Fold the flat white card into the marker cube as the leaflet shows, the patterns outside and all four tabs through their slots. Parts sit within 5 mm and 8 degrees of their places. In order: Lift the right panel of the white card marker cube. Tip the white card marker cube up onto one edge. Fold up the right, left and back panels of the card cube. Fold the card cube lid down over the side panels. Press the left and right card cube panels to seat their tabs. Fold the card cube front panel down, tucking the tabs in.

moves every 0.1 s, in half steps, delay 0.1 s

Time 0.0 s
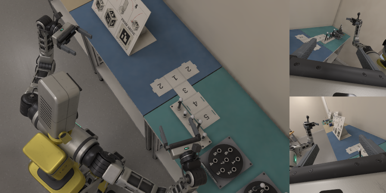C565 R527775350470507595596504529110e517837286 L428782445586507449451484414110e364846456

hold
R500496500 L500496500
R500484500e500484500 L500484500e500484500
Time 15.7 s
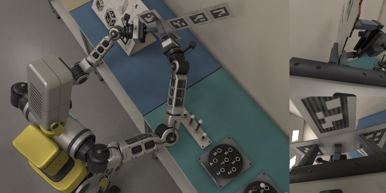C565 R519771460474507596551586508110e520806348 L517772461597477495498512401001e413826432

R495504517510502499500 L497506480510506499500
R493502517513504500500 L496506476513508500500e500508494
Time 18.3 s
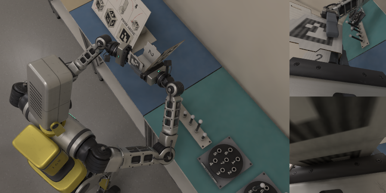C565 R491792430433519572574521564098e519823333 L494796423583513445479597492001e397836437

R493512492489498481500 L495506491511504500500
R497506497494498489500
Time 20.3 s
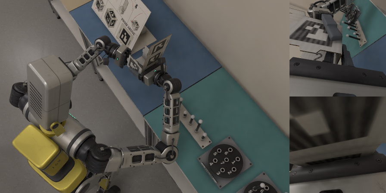C565 R490794428435532569575516564091e520820333 L493797422582517445479598499018e396836438

L481496511
R502502499500502500500 L464494525500502500500
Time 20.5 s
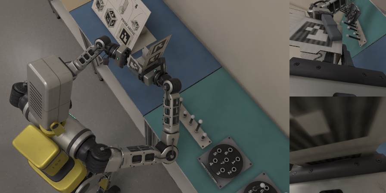C565 R490794428435532569575516564091e520820333 L492797422582517445479598499018e395836439

R503504501499504498500 L448492540500504500500e471502514
R510512505499508496500 L445494549501498502500
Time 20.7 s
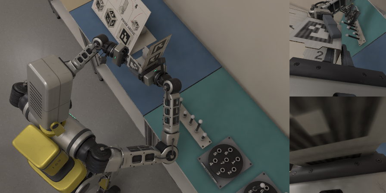C565 R490794428435532569576516563091e520820332 L488796426582517445479598499018e392836440

R518526509498514494500 L454498550505486507500
R527548510497522492500 L468496537507478513492
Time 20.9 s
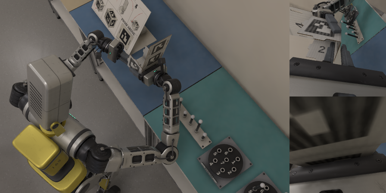C565 R491796429438533571578515560091e520820331 L482796431582518446478598499018e387836442

R534572513498528488500 L486492515507474514500
R536592513498532488500e489532457 L497492492509474514490
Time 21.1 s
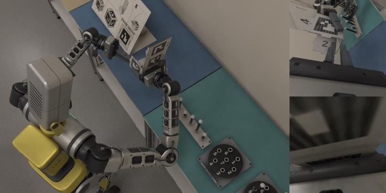C565 R494802430446536576584513553091e520822327 L479795435586524454473596500010e385834445

R531602510498532488500 L500498477508478512500
R524606508498530488500 L497508467508480510500
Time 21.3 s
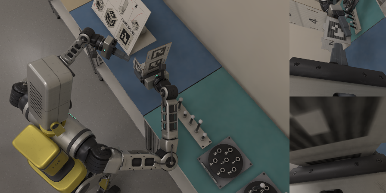C565 R498812431457539582590510542091e519826322 L479795433588529464468595500000e384833446

R520608508496528489500 L494520460508482510500
R515608505497526491500 L494530453508480510500
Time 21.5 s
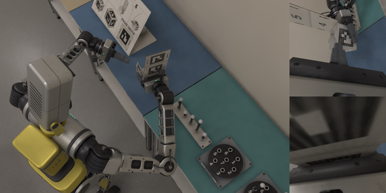C565 R501824432468541585594506533091e517829318 L479796429590534471465594500000e383833446

R510608503499522490500 L495538449505478509500e505520483
R507600502499518492500 L502544444506476511500e520520478
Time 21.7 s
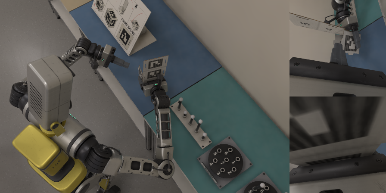C565 R502835433477543587597503524091e514833315 L478800424590537479462592500000e384835444

R504586501499512496500 L515546440507472513500e542512475
R503564501499506498500 L528540441509468514500e562502472
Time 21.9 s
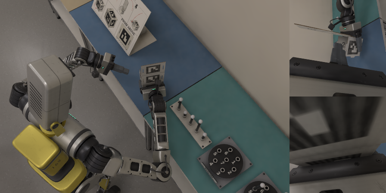C565 R502845433484544589598500518091e512837314 L479804418590542488458591498000e388837442

R503544501 L539536448507466514500e575496465
R502524499 L537528459506472511500e566490470
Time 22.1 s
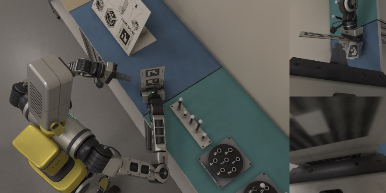C565 R503852433485544589599500517091e510838313 L482809412589546500454589496000e395837438

R500512500 L527518475505482507500e541486485
L515510488501490504500e521486499
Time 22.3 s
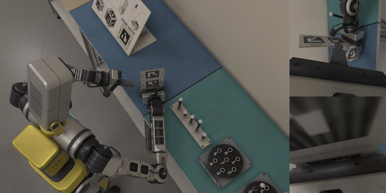C565 R503853433485543589599500517092e510839313 L486812408587549509451587493000e400835436

Le507492502
hold
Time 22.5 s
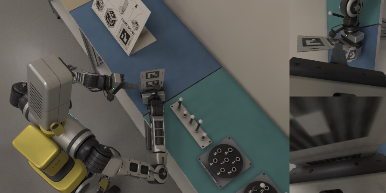C565 R503853433485543589599499516092e510839313 L487812407586550512451587492000e401834436

hold
hold
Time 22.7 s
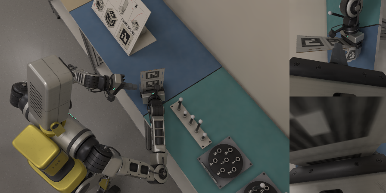C565 R503853433485543589599499516091e510839313 L487812407586550512451587492000e401834436

L517500505
L534500507
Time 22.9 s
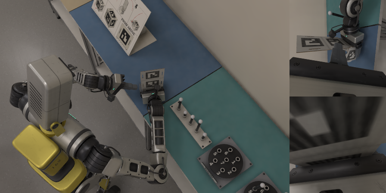C565 R503853433485543589599499516091e510839313 L488812407586550512451587492000e402834436

R500504500498500501500 L549500508
L555498512
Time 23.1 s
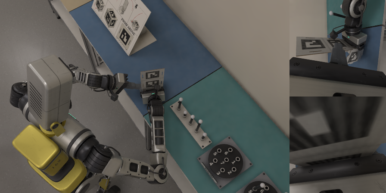C565 R503853433485543589599499516091e510839313 L493812408586550512450586492000e404832435

L546498528
L530498542499500503500e504492505
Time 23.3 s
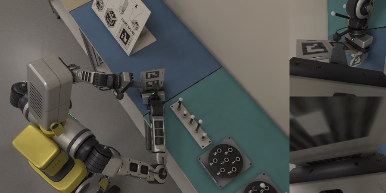C565 R503853433485543589599500516091e510839313 L499812410586550512450586492000e406831435

L510504554496498506500
L498512554491496510500
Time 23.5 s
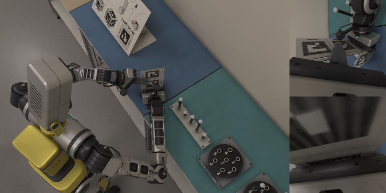C565 R503853433485543589599500516092e510839313 L500812416584552512449585490000e406830436

L492524556486492514500
L491534552483490519500
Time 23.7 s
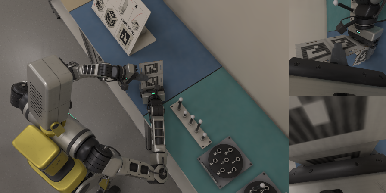C565 R503853433485543589599500516091e510839313 L499814422582557511445582485000e404830438

L491544548484490521500
L493548541485492518500
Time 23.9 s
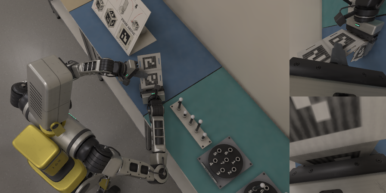C565 R503853433485543589599500516092e510839313 L498819427577563510440577478000e403829439

L495546527489494512500
L497538516494496506500
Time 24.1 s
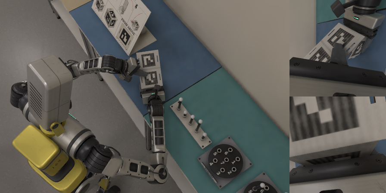C565 R503853433485544589599500516092e510839313 L498824430573567509437573473000e402830439

L498530507497498503500
L499524504
